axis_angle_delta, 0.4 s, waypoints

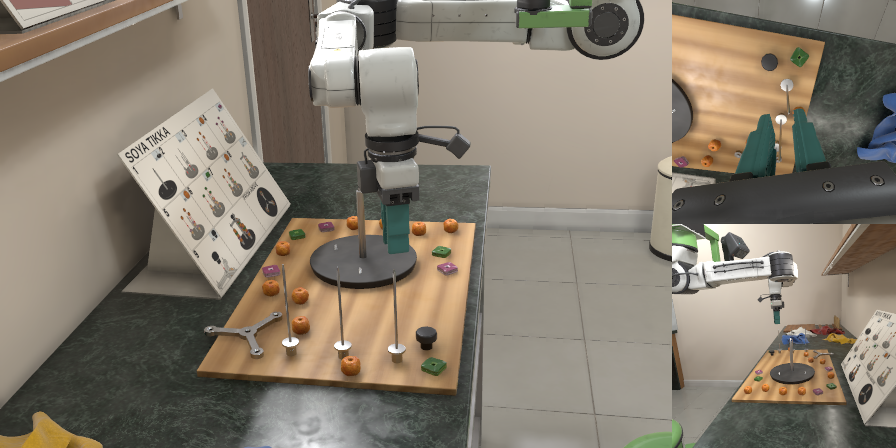R 618 364 1025, -1 0 -100, -33 94 0, 22. Base. Camera 475 1347 1494, 20 -89 -41, -98 -20 -6

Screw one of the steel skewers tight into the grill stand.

position: 0.4 0.4 -1.5; rotation: 0.78 -0.38 0.50 0.4; gripper: 2.2
base: 0.0 0.0 0.0
